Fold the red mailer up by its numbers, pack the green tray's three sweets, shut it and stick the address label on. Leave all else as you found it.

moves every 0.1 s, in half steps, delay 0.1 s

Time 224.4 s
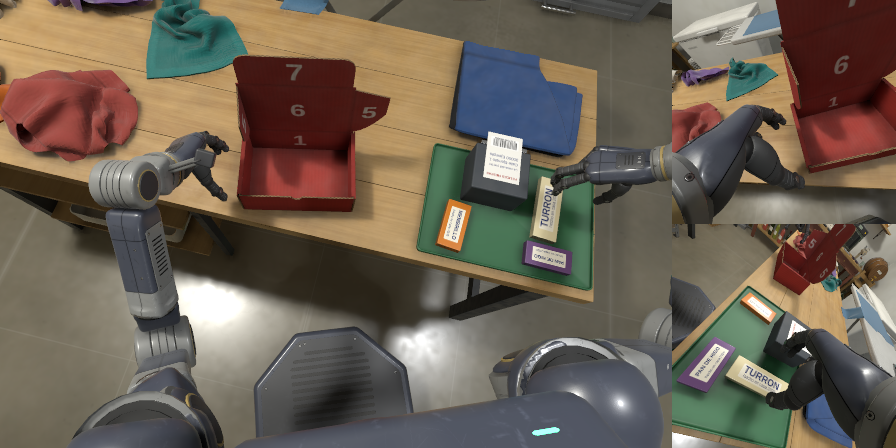C571 R625675330499600499404500530068t515505624i524588625m506588625r490540566l479539560e630643256 L450675337537593501514496401088t515505624i524402626m506402625r490459566l478461560e432682256

hold
hold
R495542498
R493586499502498499500
R493594499
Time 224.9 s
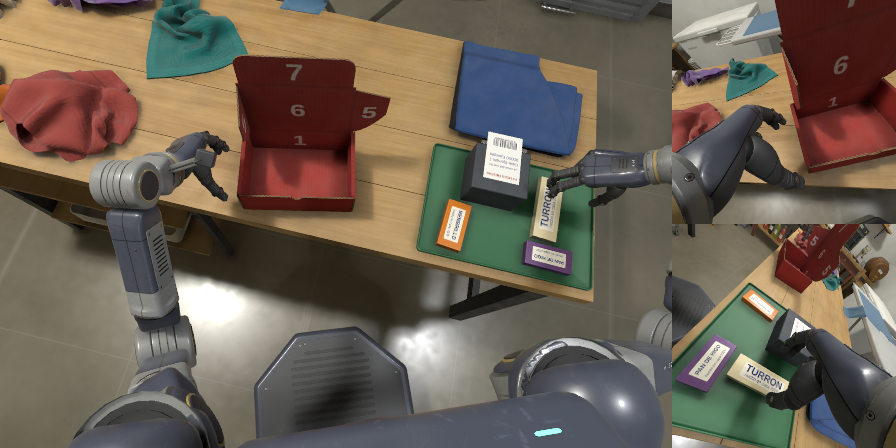C571 R624684330499600499404500529068t515505624i524588625m506588625r490540566l479539560e629648256 L450675337537593501514496401088t515505624i524402626m506402625r490459566l478461560e432682256

R495576498e487528495
R497562497
R498552496502500499500
R497530499
R499508498
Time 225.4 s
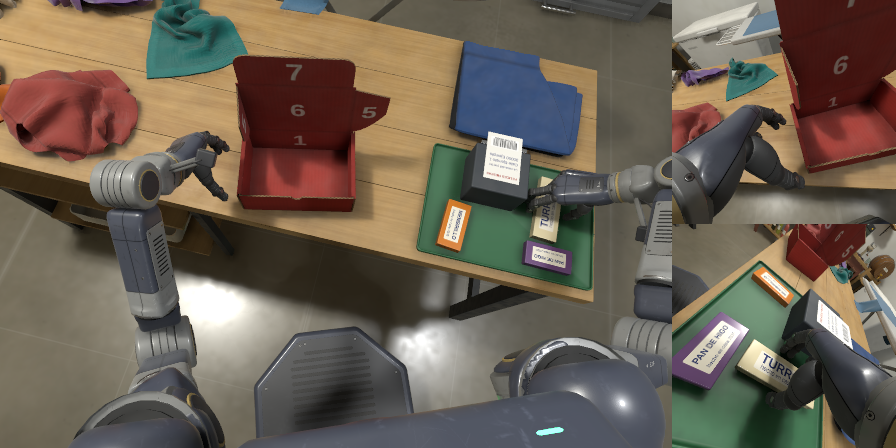C571 R624701330500600500404500529068t515505624i524588625m506588625r490540566l479539560e626654255 L450675337537593501514496401088t515505624i524402626m506402625r490459566l478461560e432682256

R499498498
Rt500504500i500495500m500496500
Rt500512500i500487500m500488500
Rt500512500i500487500m500488500
Rt500510500i500495500m500495500
Rt500499500
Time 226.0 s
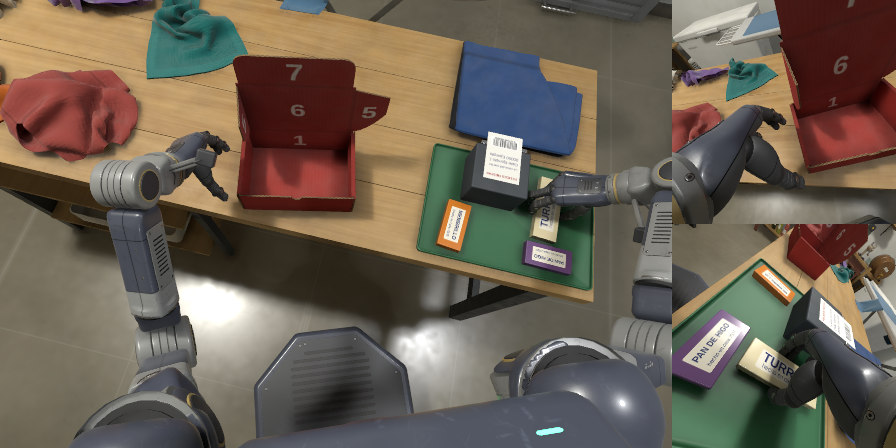C571 R624701330500600500404500529049t515514625i524578625m506578625r490540566l479539560e626654255 L450675337537593501514496401088t515505624i524402626m506402625r490459566l478461560e432682256

Rt500503500i499498500m500499500l500501499
Rt500507499i499495500m500496499r500500498l501501498
Rt500511499i499494500m500495499r500500497l501500497
R499494498r500500497l501500497
R499472498t501512498i500493499m500494499r500500497
R499446498m500493499r500500497l500500498
R498438496i499492499r500500497l500500498
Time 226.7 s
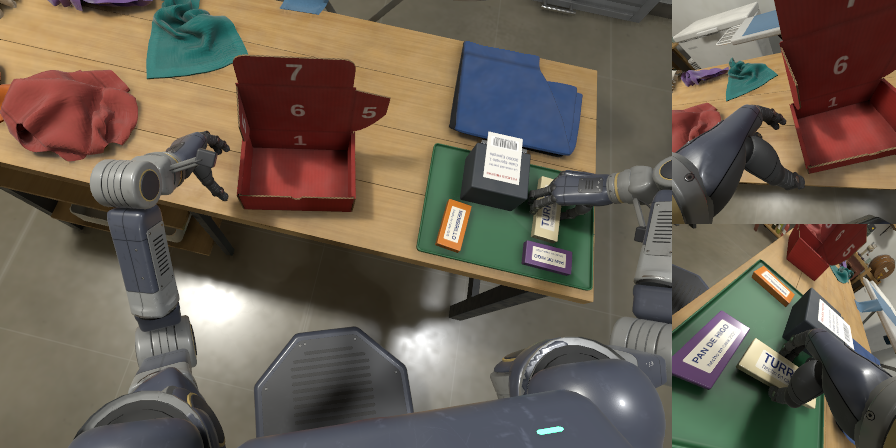C571 R624697330500600500404500529047t515515624i524577626m506577625r490540562l479539556e626653255 L450675337537593501514496401088t515505624i524402626m506402625r490459566l478461560e432682256

R497444497t501512499i499493499r500500497l500500498e512476503
R497460499
R499480498r500501498l500501498
R499492498
hold
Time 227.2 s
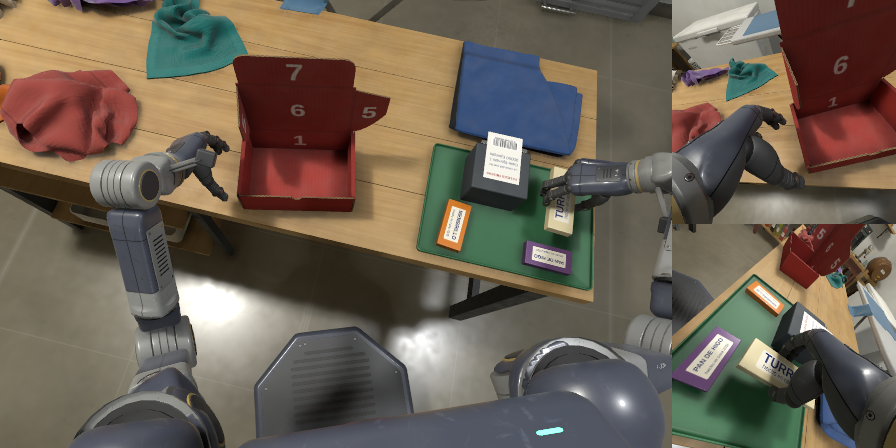C571 R624687330500600500404500529047t515515625i524576625m506576625r491540558l479540553e628649255 L450675337537593501514496401088t515505624i524402626m506402625r490459566l478461560e432682256

R497496499r499501499l500501499
hold
R493492499500502500500
R465470505500516500500r500501499l500501499
R433446511500530500500
R416434514502536499500e500506487
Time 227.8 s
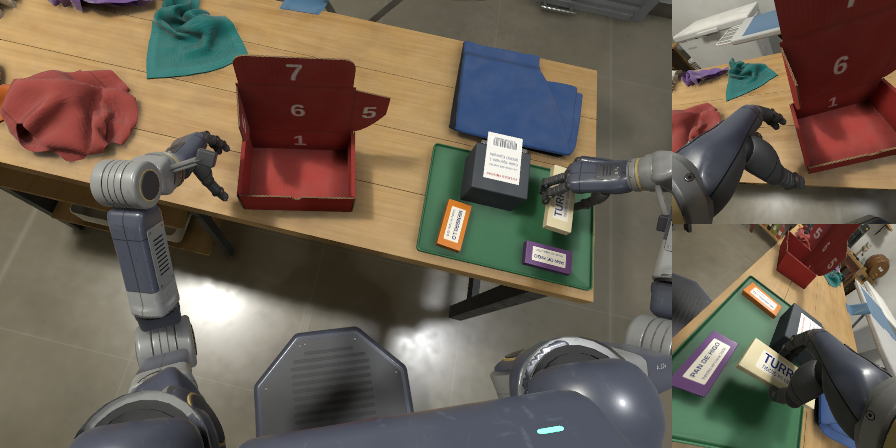C571 R617681332500600500408500539047t515514625i524576625m506576625r490542556l478542551e628651253 L450675337537593501514496401088t515505624i524402626m506402625r490459566l478461560e432682256

R413436516502536499500e501500493
R407454514500534500500e497504503
R403472514500530500500e493512508
R396490513501528502500e489516514
R393498512501526502500e488516521
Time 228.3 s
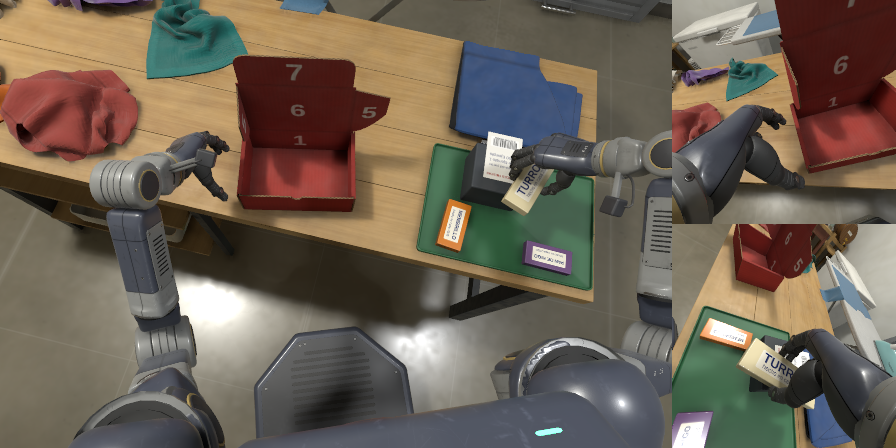C571 R594671335501600500422501563047t515514625i524576625m506576625r490542556l478542551e627653253 L450675337537593501514496401088t515505624i524402626m506402625r490459566l478461560e432682256

R392502510500526500500e487514528
R394504509500526500500e484510538
R395504511501524502500e482506546
R393504512501524502500e478502558
R393504512500526500500e473498570
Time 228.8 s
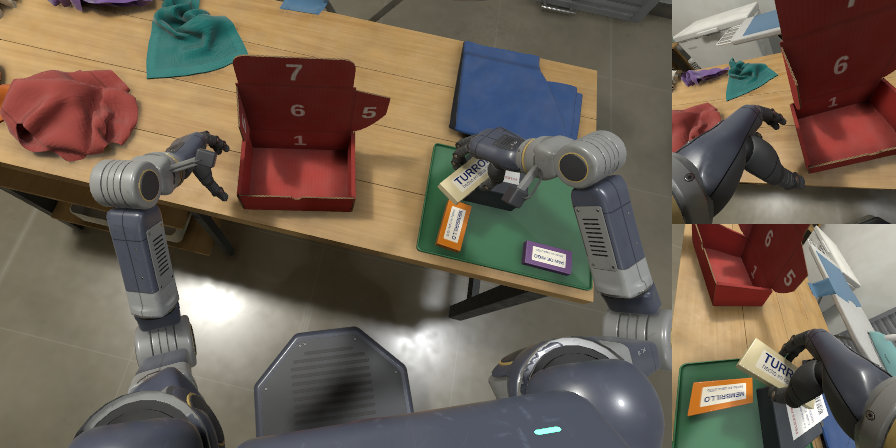C571 R565672339501600500439500579047t515514625i524576625m506576625r490542556l478542551e622655265 L450675337537593501514496401088t515505624i524402626m506402625r490459566l478461560e432682256

R395504511500526500500e464498576
R394504509501524502500e455496580
R394504509501524502500e446494584
R395504511500526500500e435490587
R395504511500526500500e423486586
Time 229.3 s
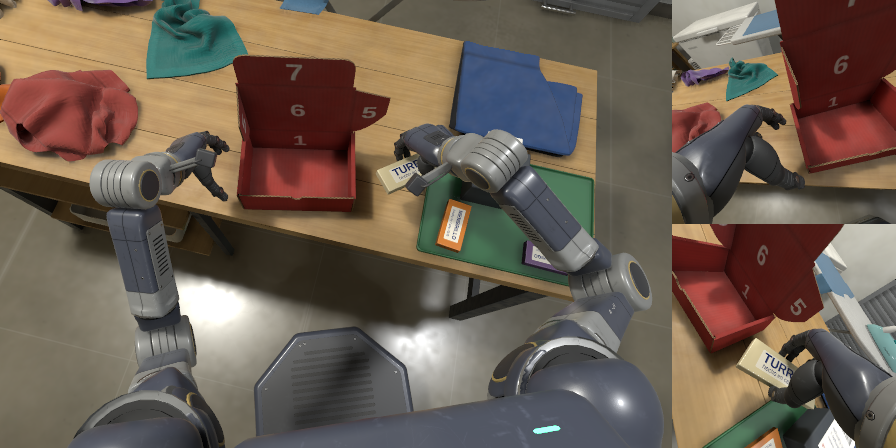C571 R536674342500600500459501591047t515514625i524576625m506576625r490542556l478542551e609653287 L450675337537593501514496401088t515505624i524402626m506402625r490459566l478461560e432682256

R394504509500526500500
R394504509501526502500
R395504511501524502500
R395504511500524500500e394480556
R395504511502524499500e389474547
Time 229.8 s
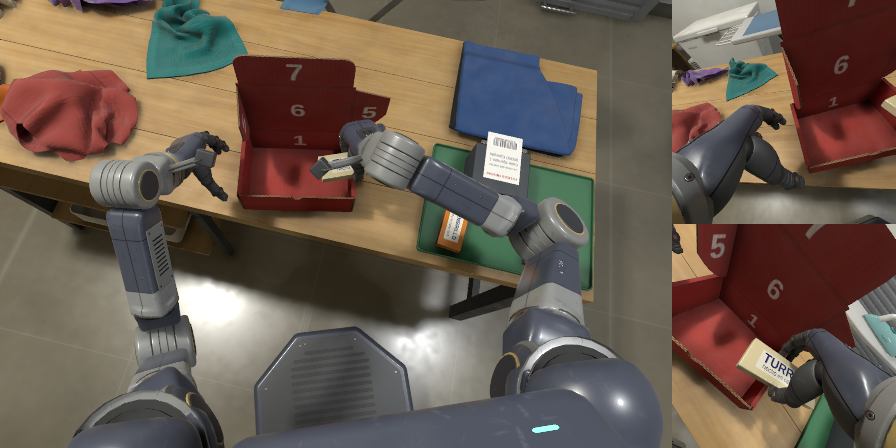C571 R507676345500600499482501598047t515514625i524576625m506576625r490542556l478542551e582650305 L450675337537593501514496401088t515505624i524402626m506402625r490459566l478461560e432682256

R397508510502524499500e387480532
R411530508501520502500e406496515
R432556505501516502500e429512500
R465580501e466528487
R492592497e493536481
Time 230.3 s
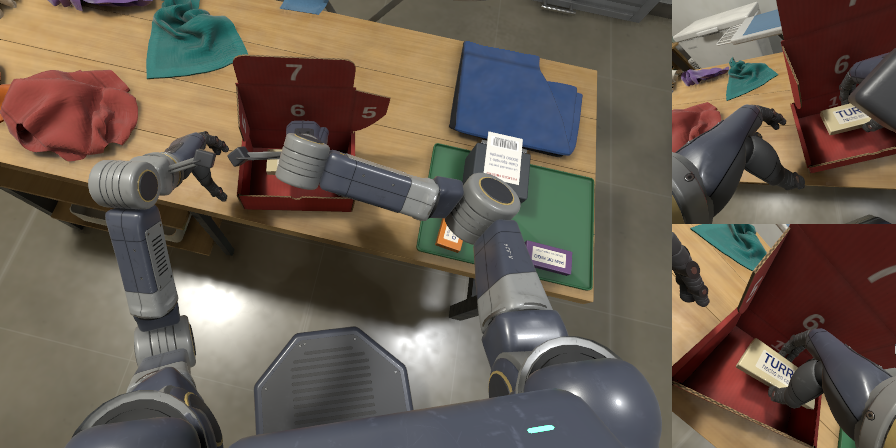C571 R484685348500600499501501600047t515514625i524576625m506576625r490542556l478542551e560650308 L449675337537593501514496401088t515505624i524402626m506402625r490459566l478461560e432682256

R504578498
R504554498
R501526497
R501506497t501510499i500495499m500496499r500501500
Rt500503500i500498500m500499500
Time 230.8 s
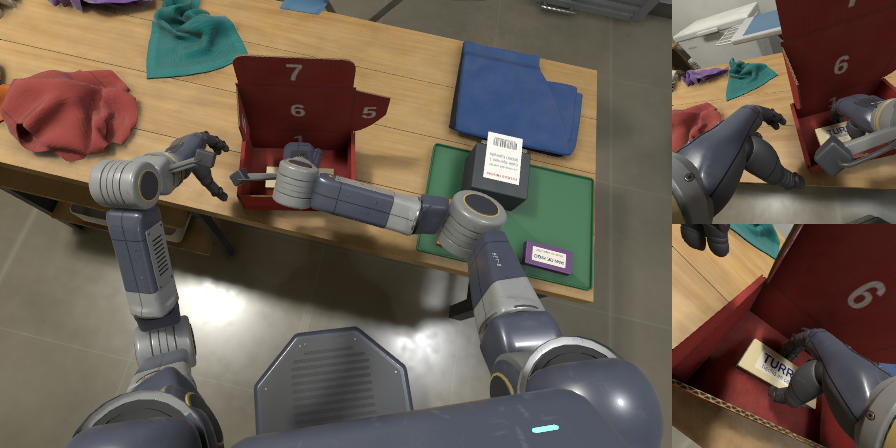C571 R483701347500600500500500600047t515514625i524576625m506576625r490542556l478542551e561656305 L450675337537593501514496401088t515505624i524402626m506402625r490459566l478461560e433682256

Rt500499500i500501500m500501500r500499500
Rt500498500i500502500m500502500r500499500
Rt500497500i500503500m500503500
R502500499t500496500i500504500m500504500
Rt500496500i500506500m500506500r500500503l500498503
Rt500498500r500499503l500499503
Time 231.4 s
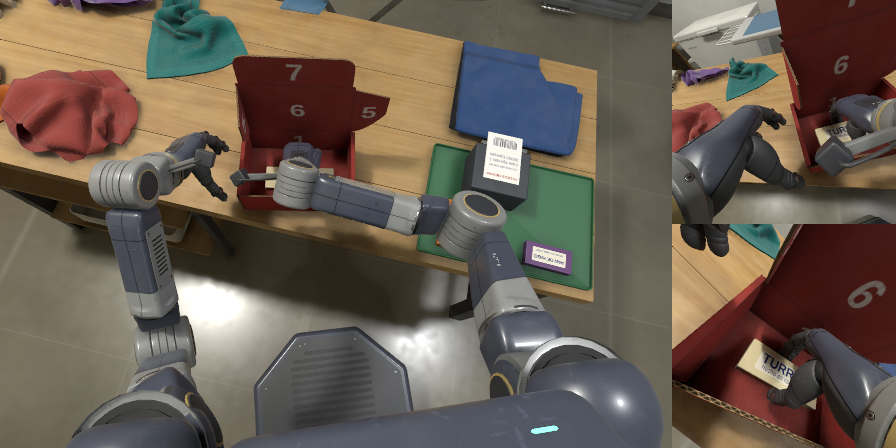C571 R483701348500600500500500600059t515509625i524583626m506583625r490541558l478541552e561656305 L449675337537593501514496401088t515505624i524402626m506402625r490459566l478461560e433682256

Rr500499507l501498506
Rl500500503
Rl500500503
Rr500500502l500500502
Rr500500502
Rr500500502
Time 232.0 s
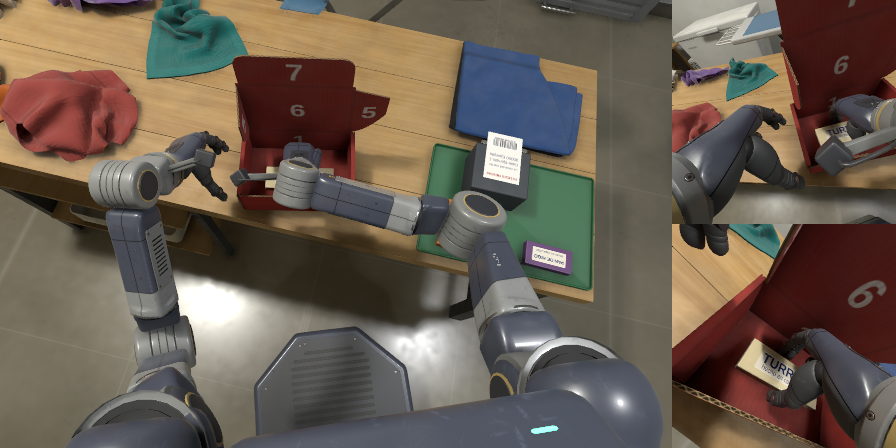C571 R484701347500600500500500600061t515508625i524584625m506584625r490540565l478540558e561656305 L449675337537593501514496401088t515505624i524402626m506402625r490459566l478461560e433682256

Rl501500501
hold
Rl500499501
R504498498l500499501
hold
R504498498
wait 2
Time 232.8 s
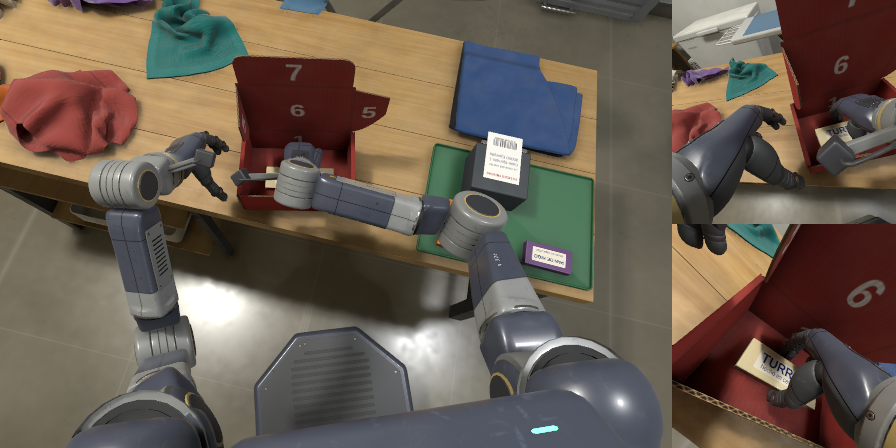C571 R484701348500600500500500600061t515508625i524584625m506584625r490540566l479539560e561656305 L449675337537593501514496401088t515505624i524402626m506402625r490459566l478461560e433682256

hold
R502464499
R504428498
R511408495e504460522
R524408489500496500500t500496500i500505500m500505500
R555434481500486500500t500487500i500513500m500513500
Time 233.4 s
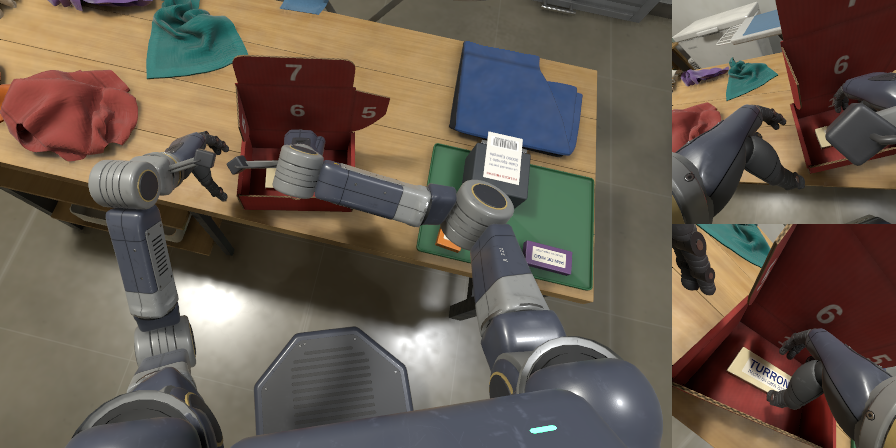C571 R486683347500600500499500600063t515508625i524586626m506586625r490540566l479539560e563649308 L449675337537593501514496401088t515505624i524402626m506402625r490459566l478461560e432682256

R585466470500474500500t500480498i500520499m500521500
R602486464500470500500e615518467
R604494463499470498500e616516455
R603496461499472498500e612518442
R601496462498472501500t500499500e611516429
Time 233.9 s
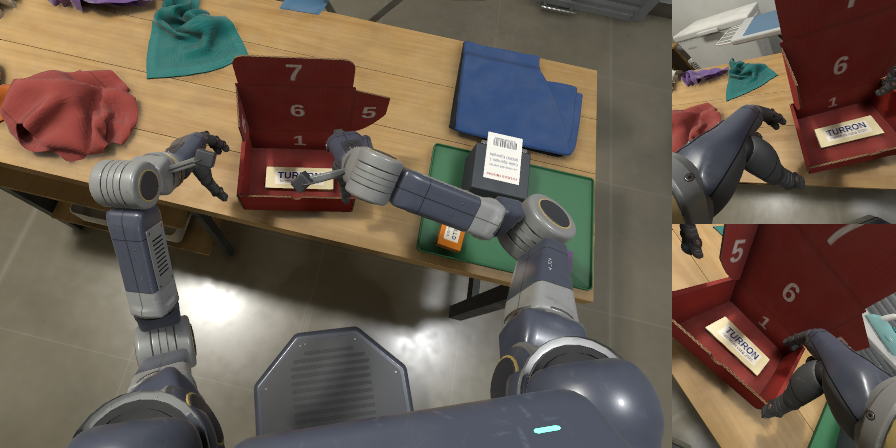C571 R512679338500600500474500596096t515488623i524606624m506606625r490540566l479539560e592653299 L450675337537593501514496401088t515505624i524402626m506402625r490459566l478461560e433682256

R602496464498472501500
R602496464499472498500
R602494464499472498500
R602496464500472500500e575502391
R602496464500470500500
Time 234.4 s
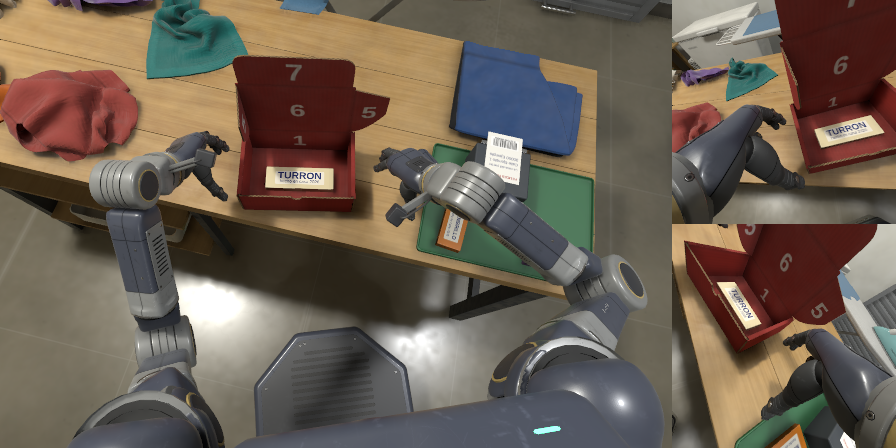C571 R542678328500600500447500585096t515488623i524606624m506606625r490540566l479539560e618656272 L450675337537593501514496401088t515505624i524402626m506402625r490459566l478461560e432682256

R602496464499470498500
R602494464499472498500
R602496464499472498500
R602496464500472500500
R602496464498470501500
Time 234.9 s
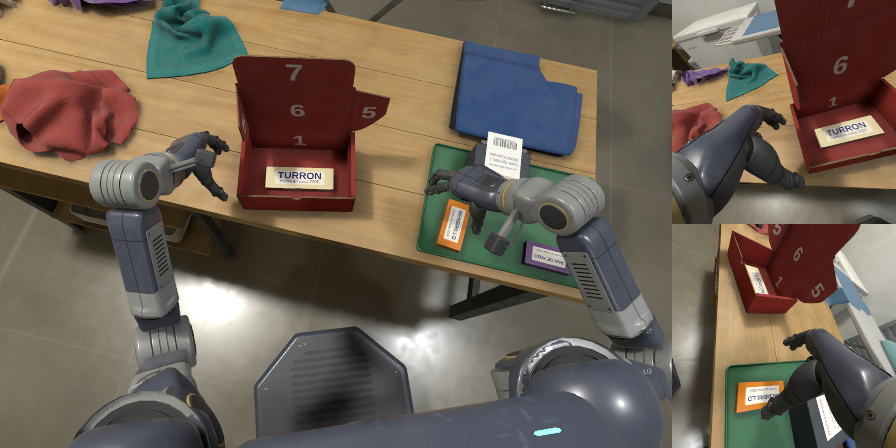C571 R568677319500600500428500569096t515488623i524606624m506606625r490540566l479539560e626656243 L450675337537593501514496401088t515505624i524402626m506402625r490459566l478461560e432682256

R601494462499470498500e507484439
R601496462499470498500e506480451
R600496463499470498500e505482463
R600496463499470498500e506482475
R600494465499472498500e510478482
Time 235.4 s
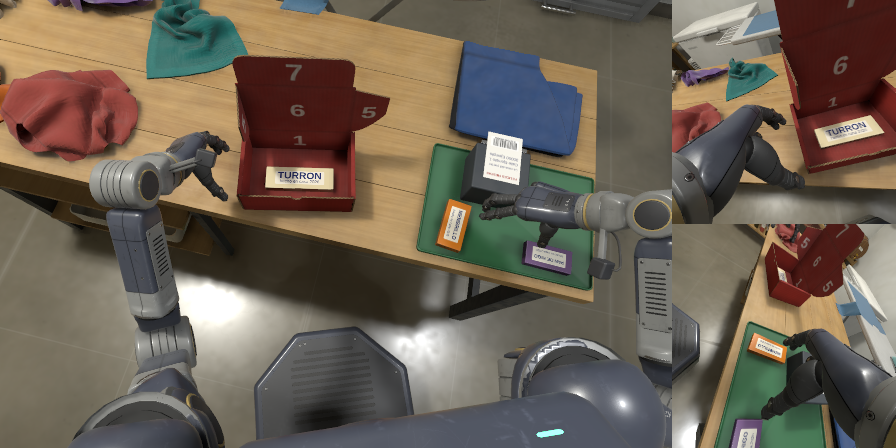C571 R596675310500600500412500547096t515488623i524606624m506606625r490540566l479539560e628652230 L450675337537593501514496401088t515505624i524402626m506402625r490459566l478461560e433682256

R600494463500472500500e512472488
R594496465499472498500
R582496469499476498500
R554496479499484498500
R526498490499492498500
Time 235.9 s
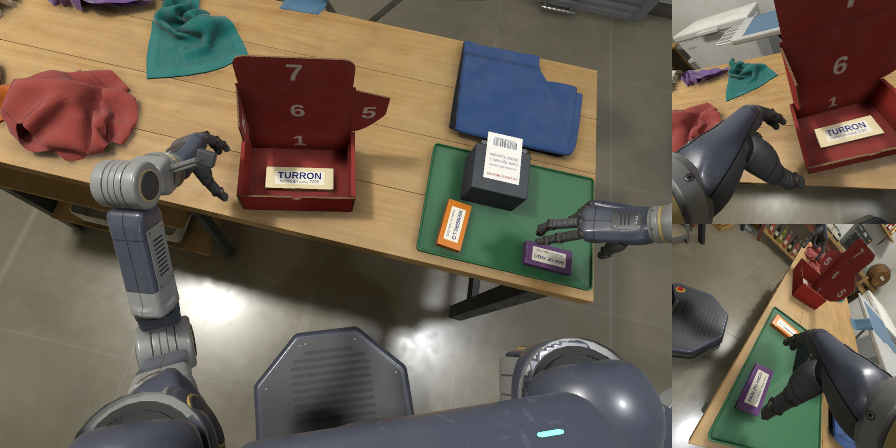C571 R619674302500600500404500527096t515488623i524605624m506606625r490540566l479539560e630646228 L450675337537593501514496401088t515505624i524402626m506402625r490459566l478461560e432682256

R507500497
hold
hold
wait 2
R497498497
hold
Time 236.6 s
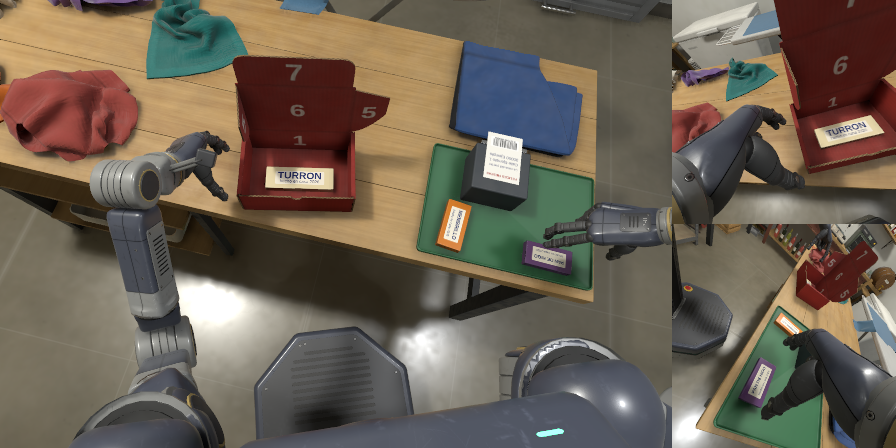C571 R620675302501600500403501525096t515488623i524605624m506606625r490540566l479539560e630646229 L450675337537593501514496401088t515505624i524402626m506402625r490459566l478461560e432682256

R497498497
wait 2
Ri500501500
Rt500497499i499505498m500502499r500500501
Rt499489495i499513493m499508495r499501515l500499505
Rt498482490i498519488m499516490r497523541l499507529
Rt501481486i498519486m498518488r496565544l494541544
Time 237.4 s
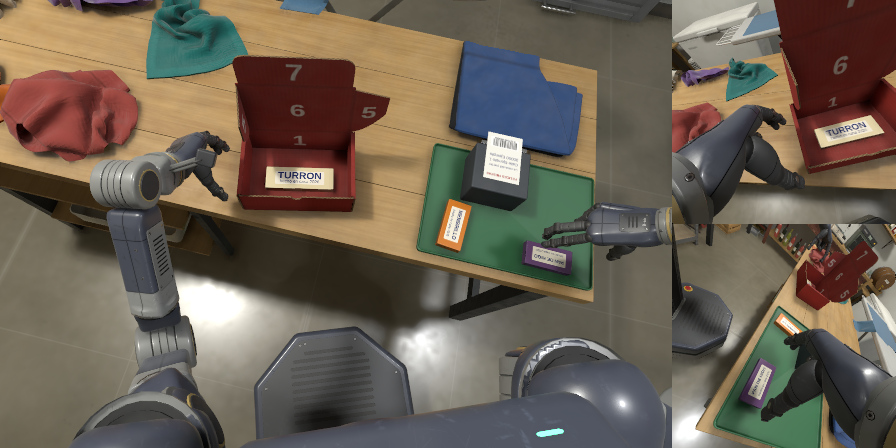C571 R619675302501600500403501525096t514477618i523617619m505615620r489543586l479538570e630646228 L450675337537593501514496401088t515505624i524402626m506402625r490459566l478461560e432682256

Rt502486488m499511491r497581523l489578523
Rt501493493i499507493m499509492r501560500l489575495
Rt499498497r502526492l496541483
Rr501513493l502512489
R499502498t500504503i500493505m500495504r500500502l504496503
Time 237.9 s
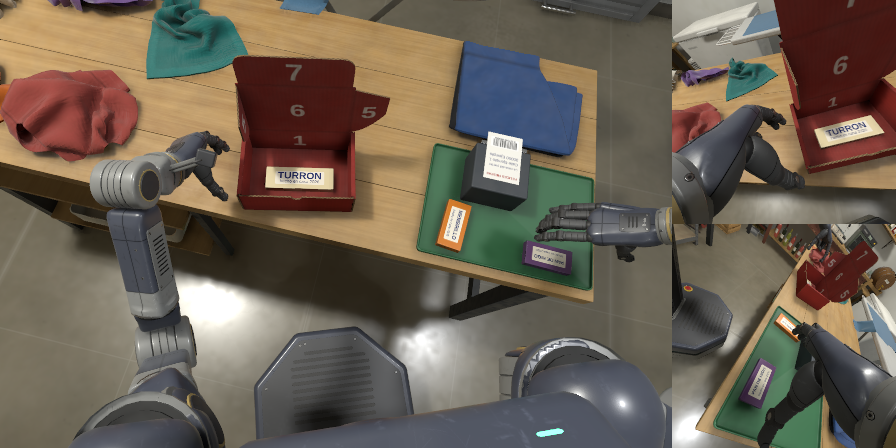C571 R619675302501600500403501525096t515464607i521630608m504630609r488624609l468620589e630646228 L450675337537593501514496401088t515505624i524402626m506402625r490459566l478461560e432682256

R497518499500498500500t500511509i500486511m500488510r500491508l503492508
R498536501t500511509i500487510m500488510l502494507
R498544501t500511508i500488509m500488509r500489508l501493506e493516499
R498544501i500493504m500494504r500495503e492514497
R499540498501498502500t500504502m500495503r500496503e493514499
